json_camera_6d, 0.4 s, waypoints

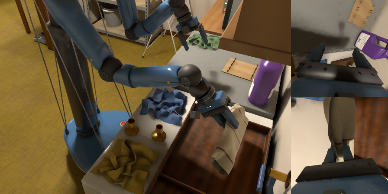R 288 95 817, 66 73 20, -60 34 73, 23. L 242 -251 1160, 47 80 39, 79 -18 -58, 90. Base. Camera 1610, 0 -74 -67
{"right": {"position": [0.288, 0.095, 0.817], "rotation": [-0.459, 0.596, -0.659, -0.596, 0.343, 0.726], "gripper": 0.023}, "left": {"position": [0.242, -0.251, 1.160], "rotation": [0.392, -0.579, 0.715, 0.793, -0.180, -0.581], "gripper": 0.090}, "base": [0.000, 0.000, 0.000]}

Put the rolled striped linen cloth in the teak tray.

{"right": {"position": [0.350, 0.155, 0.810], "rotation": [-0.460, 0.595, -0.659, -0.594, 0.346, 0.726], "gripper": 0.015}, "left": {"position": [0.242, -0.252, 1.160], "rotation": [0.392, -0.579, 0.715, 0.793, -0.181, -0.581], "gripper": 0.090}, "base": [0.000, 0.000, 0.000]}
